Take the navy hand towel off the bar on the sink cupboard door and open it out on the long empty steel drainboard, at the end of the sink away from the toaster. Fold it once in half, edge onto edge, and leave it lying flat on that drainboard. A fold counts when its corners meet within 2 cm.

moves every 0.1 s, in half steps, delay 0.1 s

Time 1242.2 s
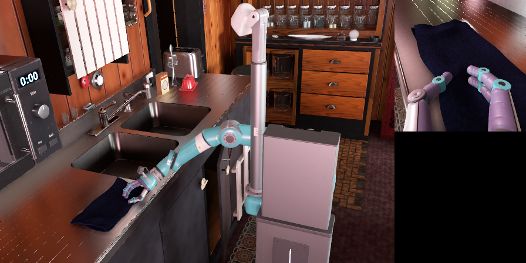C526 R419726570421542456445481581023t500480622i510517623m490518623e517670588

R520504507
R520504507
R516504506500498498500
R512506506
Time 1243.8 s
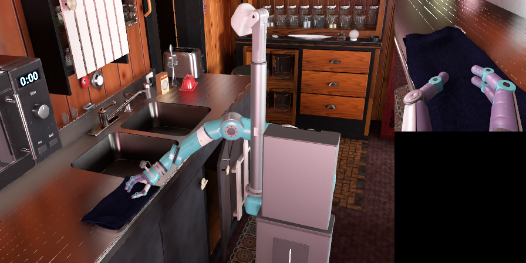C526 R418721572420543458447483583036t500474622i510524623m490524623e518668589

R466510507
R476516503
R482520502500502500500
R484518502
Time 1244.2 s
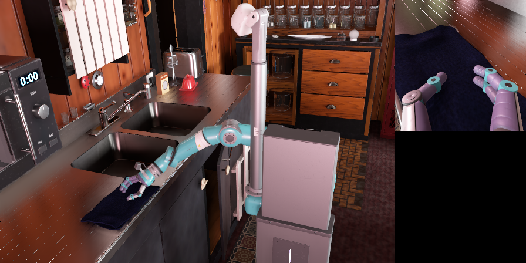C526 R415724573419543460449483584040t500472622i510526623m490527623e517673589

R484514504
R484512504
hold
hold
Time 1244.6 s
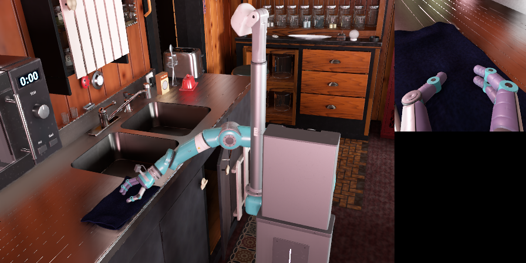C526 R415726573419543461450483585040t500472622i510527623m490527623e517675589

Rt500500501
hold
R488504504
R492504508
R498506514
R507504520
